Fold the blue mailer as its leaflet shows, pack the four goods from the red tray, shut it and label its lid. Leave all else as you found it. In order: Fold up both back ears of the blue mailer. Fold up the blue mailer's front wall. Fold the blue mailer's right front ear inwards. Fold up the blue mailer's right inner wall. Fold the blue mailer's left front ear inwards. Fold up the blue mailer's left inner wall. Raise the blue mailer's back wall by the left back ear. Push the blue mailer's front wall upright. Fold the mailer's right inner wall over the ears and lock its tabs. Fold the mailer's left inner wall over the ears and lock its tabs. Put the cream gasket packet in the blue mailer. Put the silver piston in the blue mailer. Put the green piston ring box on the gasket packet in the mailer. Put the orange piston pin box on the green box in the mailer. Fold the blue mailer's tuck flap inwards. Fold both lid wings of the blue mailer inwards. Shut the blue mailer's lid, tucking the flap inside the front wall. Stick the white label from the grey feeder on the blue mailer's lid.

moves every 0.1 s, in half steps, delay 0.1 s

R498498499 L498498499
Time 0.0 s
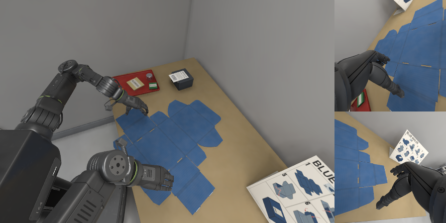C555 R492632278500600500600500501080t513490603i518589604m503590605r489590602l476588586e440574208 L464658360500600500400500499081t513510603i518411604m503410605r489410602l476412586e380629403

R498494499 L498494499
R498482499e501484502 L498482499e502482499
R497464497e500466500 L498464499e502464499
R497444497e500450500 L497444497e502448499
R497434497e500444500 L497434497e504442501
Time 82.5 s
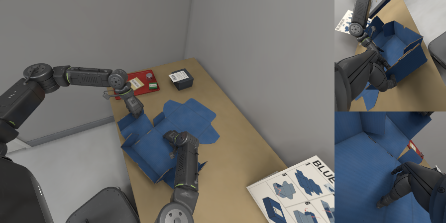C555 R506685332500600501438499579057t512491604i512585605m506537561r492534554l482533549e506622246 L462656355492599508427489568000t514475592i517464588m506462553r492464549l482465543e377606365

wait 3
Lt501487494i502510492
Lt501496498i501504497
Lt500501500i500499500
Lt500501499i500499500
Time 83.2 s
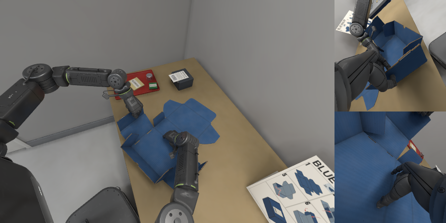C555 R506685332500600501438499579057t512491604i512585605m506537561r492534554l482533549e506622246 L461656355492599508427489568000t514476593i517464588m506462553r492463548l482465543e377606365

Lt500502499i500498501
Lt500502499i499497501
Lt500505499i499493502m500500502r500501501l500500501
Lt500509498i498483502m500501505l500501503
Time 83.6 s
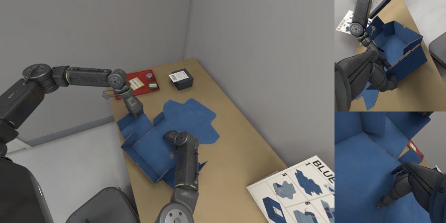C555 R506685332500600501438499579057t512491604i512585605m506537561r492534554l482533549e506622246 L462656355492599508427489568004t514479592i517462589m506462553r492463547l482465543e377606365

Lt499512499i497481502m500500505r500501503
Li498481501m500501505r500502506l501501505
Li498488501m500500505
Lt500501500r500500503l501501503
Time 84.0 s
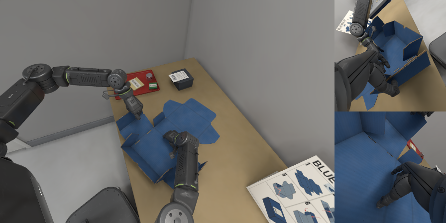C555 R506685332500600501438499579057t512491604i512585605m506537561r492534554l482533549e506622246 L462656355492599508427489568026t513491591i514441591m506463558r492466552l482467547e377606365

Lm499500503r500500502
Li500499500l500500501
Ll500500501
hold
L502498499
L502488499
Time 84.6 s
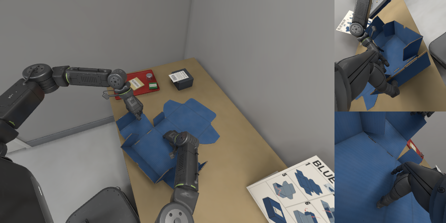C555 R506685332500600501438499579057t512491604i512585605m506537561r492534554l482533549e506622246 L462656355492599508427489568028t513491591i514436592m505463562r492466555l482467550e377606365

R501524496 L501474502
R501516496 L501460502498500499500
R496504491 L501452502
R474490470499496498500 L505448503497500497500
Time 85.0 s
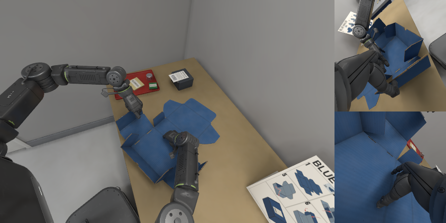C555 R506685332500600501438499579057t512491604i512585605m506537561r492534554l482533549e506622246 L461651355493599507427490568028t513491591i514436592m505463562r492466555l482467550e376605365

R446480444499494498500 L514452507500502494500t500499500
R416480416500490500500i501499501e543474421 L551466522502500483500t500498500
R403488405501490502500e538474422 L591482538506500474500t500496500
R423508425499490502500i500501500m500500501r500500501l500500501 L624496555507500465500t501496500
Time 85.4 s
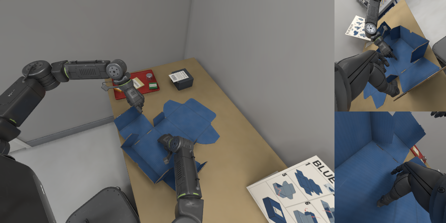C555 R498683324501600500436500577055t513493604i513585605m506537561r492534554l482533549e511619238 L466644358498600507427494568027t513490591i514436592m505463562r492466555l482467550e377603365

R455524456499494502500 L636508562508500461500t501496500e600524480
R483530484 L629524559509500463500e599530474
R497528495t500499500 L608544550508498467500e584534472
R497524495 L570584531507498478500
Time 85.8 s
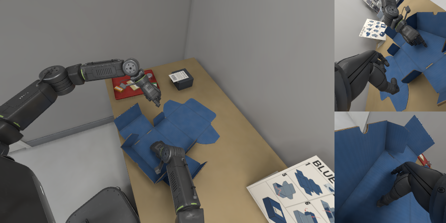C555 R490685317500600501433500575056t513492604i513586605m506537562r492534555l482533550e514618231 L488646368518598510427506568023t514485591i514436592m505463562r492466555l482467550e392606362

Rt500501500 L538616517
L514602507
R501522496 L505562503
Rt501502501
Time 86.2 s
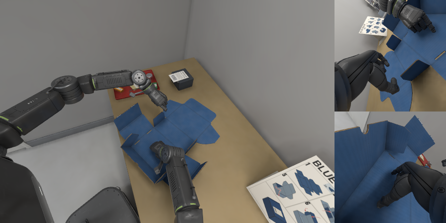C555 R490685317500600501433500575057t512492604i512585605m506537562r492534555l482533550e513618231 L495661371525596512427510568023t514485591i514436592m505463562r492466555l482467550e400615358

hold
Rt501503501i501500500
hold
L502512499t500497500i500505500
Rt501503501 L501532498502500501500
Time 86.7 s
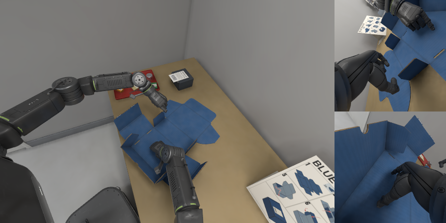C555 R490685317500600501433500575056t512492604i512586605m506537562r492534555l482533550e513618231 L495662371525596512427510568023t514485591i514436592m505463562r492466555l482467550e400616358

Ri501499501 L501550498i500505500
L501560498503500503500t500497500i500505500
Rt501503501i502499501 L501560498503500503500t501497500i501505500
L501554498503500503500t501497500i501505500
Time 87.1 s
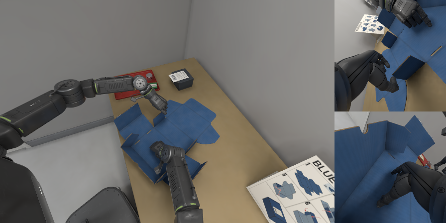C555 R490686317500600501433500575056t512492604i512586605m506537562r492534555l482533550e513618231 L495669370524596513427509568017t514482591i514442592m505463562r492466555l482467550e401619357

Rt501504501 L501540498t501497500i501505500
Lt500497500i500505500
L498516499t500496500i500505500
Li500505500
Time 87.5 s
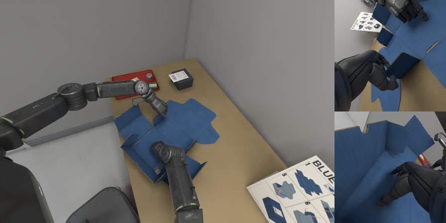C555 R490685317500600501433500575056t513492604i513586605m506537562r492534555l482533550e513618232 L495675370523596514427507568010t515478591i515448592m505464561r492466555l482467550e403622355

Lt500496500i501505500
Rt501505501 Lt500496499i501506499
Lt500496499i501506499
Lt500497499
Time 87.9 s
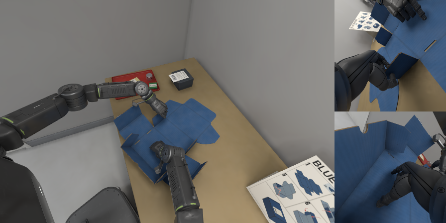C555 R490685317500600501433500575057t513492604i513586605m506537562r492534555l482533550e513618231 L495676370523596514427507568003t515474591i516453592m505464562r492466555l482467550e403623355

Lt500499499i500501499
Ri501498501 Lt501494496i501505496m500500499r500500499l500500499
L499496496503500503500t501488493i502510493m501500497r500500497l500500498
Rt501506501 L496490491505500505500t502484491i503513491l501500498
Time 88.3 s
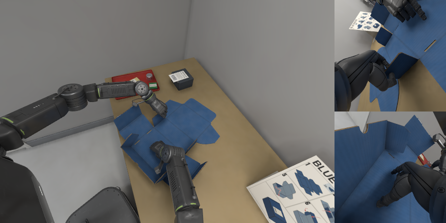C555 R490685317500600500433500575057t513492604i513586605m506537562r492534555l482533550e513618232 L495676370523596514427507568000t515472590i517459589m505463562r492466555l482467550e403623355

L490482484508500508500m500500497l501500498e489474513
Rt500507501 L487480481508500508500t502482491i503514491m500500497r500500498l501500498
Rt500506501i500497501 L486482479509500510500t502482490i503514490r500500498l500500498
Rt500505501 L484484479507500511500m500500497r500500498l500500498
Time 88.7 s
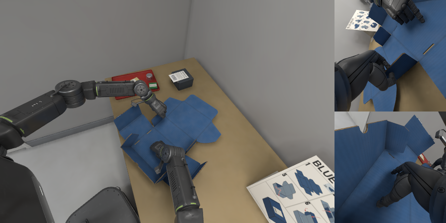C555 R490685317500600500433500575057t513492603i513586605m506537562r492534555l482533550e513618232 L494674368519596519427501568000t515470591i516459591m505463558r492466552l483467547e401620357

L481484476507500511500i503515488r500500498l500500498
L475482469509500512500
L470482462509500512500m500500498r500500498l500499498
L466484455509500512500
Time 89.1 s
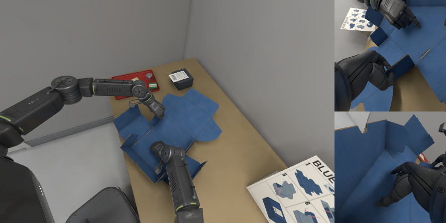C555 R490685317500600500433500574057t513492603i514586605m506537562r492534555l482533550e513618231 L490671365514596524427493568000t514470591i517459591m505462556r492466549l482467545e398616359

L463490454509500512500
L463496452507500511500t503482488m500500498r499499499l500499499e482474511
Rt500505501i499496501 L463504452507500511500e482476509
L463510454507500511500e481484507
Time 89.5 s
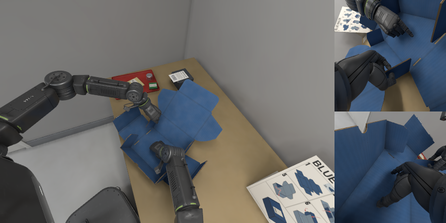C555 R490685317500600500433500574057t513492603i514586605m506537562r492534555l482533550e513618232 L485669357508595529428486568000t514471591i517459591m505462554r492466548l482466543e394612361

Ri499496501 L462518456507500511500e487490505
Rt500505501 L462524458506500509500m500500499r500499499e485498504
Ri499496501 L465530460504500509500
Ri498495501 L466534463504500509500
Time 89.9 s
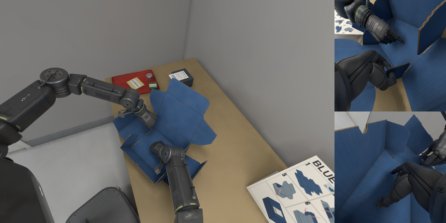C555 R490685317500600500433500574057t512492603i513586605m506537562r492534555l482533550e513618231 L479671351504594533428480567000t515471591i516459591m505462553r491465547l482465543e391609362

L472532470
hold
hold
hold
